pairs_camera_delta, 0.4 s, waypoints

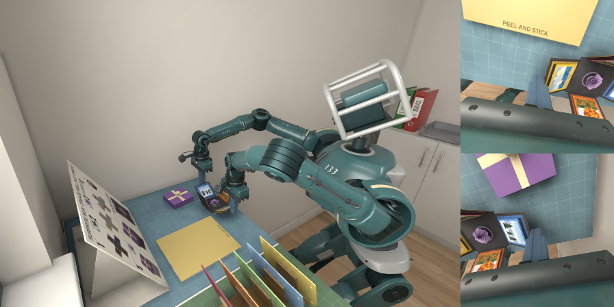R -127 129 1081, -3 91 42, -59 -36 73, 0. L 13 213 911, -2 90 43, -59 -36 72, 0. Base. Camera 624, 3 -91 -42

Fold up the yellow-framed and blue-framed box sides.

R: position x=+15 y=-8 z=-25 rotation rx=-10.9 ry=+3.3 rz=-7.6 grip=+1 | L: position x=-13 y=-25 z=+9 rotation rx=+10.7 ry=-3.1 rz=+7.4 | base forward=+0 left=+0 turn_left=+0.0
